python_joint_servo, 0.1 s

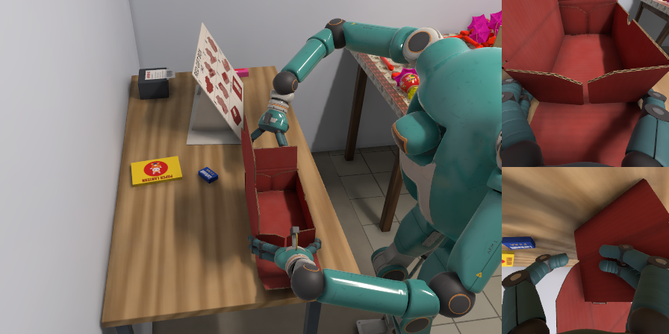R joints 58 73 -57 111 85 -38 -90, 505 -172 90, 37 57 -74, -74 65 13, 41, tips 0 -32 132, 12 26 130, -12 26 130. L joints 35 26 -7 80 89 -81 9, 488 96 25, 3 -90 -44, -100 2 -10, 126, tips 0 87 138, 12 -86 139, -12 -82 140. Torso joints 467. Base. Camera 674 890 915, -10 -78 -62, -99 13 0
right.servo_j([1.012, 1.281, -0.990, 1.937, 1.485, -0.666, -1.565])
right.gripper.move(0.041)
right.move_thumb(0.000, -0.032, 0.132)
right.move_index(0.012, 0.026, 0.130)
right.move_middle(-0.012, 0.026, 0.130)
left.servo_j([0.612, 0.454, -0.127, 1.405, 1.561, -1.422, 0.156])
left.gripper.move(0.126)
left.move_thumb(0.000, 0.087, 0.138)
left.move_index(0.012, -0.086, 0.139)
left.move_middle(-0.012, -0.082, 0.140)
torso.move(0.467)
base.move(0.000, 0.000, 0.000)

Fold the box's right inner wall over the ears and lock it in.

right.servo_j([1.009, 1.264, -0.986, 1.916, 1.520, -0.677, -1.503])
right.gripper.move(0.039)
right.move_thumb(0.000, -0.030, 0.130)
right.move_index(0.012, 0.027, 0.130)
right.move_middle(-0.012, 0.027, 0.131)
left.servo_j([0.616, 0.454, -0.131, 1.396, 1.561, -1.429, 0.156])
left.move_thumb(0.000, 0.077, 0.143)
left.move_index(0.012, -0.073, 0.145)
left.move_middle(-0.012, -0.074, 0.144)
